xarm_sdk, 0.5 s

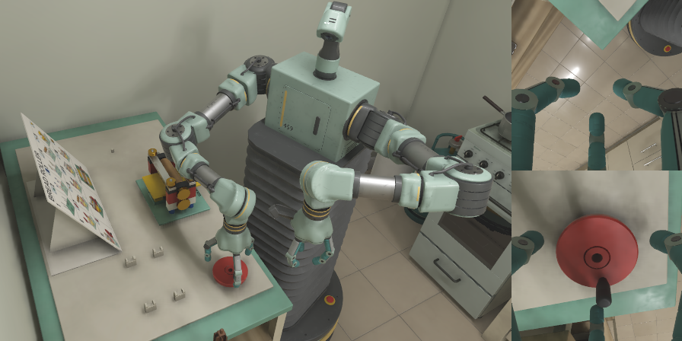R 465 65 879, 1 0 -100, -42 91 0, 116, tips 0 -66 146, 57 33 146, -57 33 146. L 428 256 1041, 0 0 -100, -62 -78 0, 40, tips 0 28 146, 24 -14 146, -25 -14 146. Base. Camera 1076 539 1847, -64 -45 -63, -63 77 9
right.set_servo_cartesian([464.6, 64.8, 878.7, -179.8, 0.2, -155.1])
right.set_gripper_position(692)
right.move_thumb(0.0, -65.8, 146.3)
right.move_index(57.4, 32.9, 146.4)
right.move_middle(-56.8, 33.0, 146.4)
left.set_servo_cartesian([428.5, 255.7, 1041.4, -179.9, 0.2, -38.5])
left.set_gripper_position(238)
left.move_thumb(0.0, 27.6, 146.2)
left.move_index(23.9, -14.3, 146.0)
left.move_middle(-24.5, -13.9, 146.4)
base.move(0.0, 0.0, 0.0)

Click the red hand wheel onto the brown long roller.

right.set_servo_cartesian([464.6, 63.8, 848.2, -179.8, 0.3, -155.2])
right.set_gripper_position(693)
right.move_thumb(0.0, -66.0, 146.2)
right.move_index(57.2, 32.7, 146.0)
right.move_middle(-57.1, 33.3, 146.4)
left.set_servo_cartesian([428.7, 255.6, 1041.3, -179.9, 0.2, -38.5])
left.set_gripper_position(241)
left.move_thumb(0.0, 27.7, 146.2)
left.move_index(24.7, -14.7, 146.0)
left.move_middle(-25.0, -13.5, 146.3)
base.move(0.1, 0.0, 0.0)
